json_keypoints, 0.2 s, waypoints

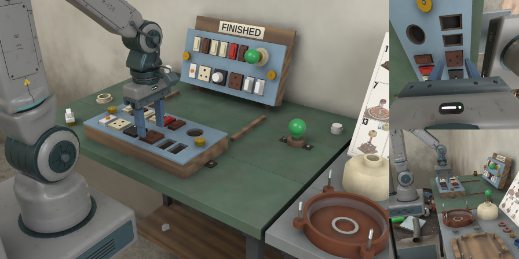R 325 -36 77, 0 0 -100, -100 0 0, 53. Camera -324 -735 565, 67 58 -47, 64 -77 -4
{"arm": {"points": [324.8, -36.4, 196.6, 361.0, -36.3, 76.6, 288.3, -36.5, 76.7]}}

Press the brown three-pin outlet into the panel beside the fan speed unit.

{"arm": {"points": [324.8, -36.4, 199.7, 360.9, -36.2, 79.7, 288.2, -36.4, 79.8]}}
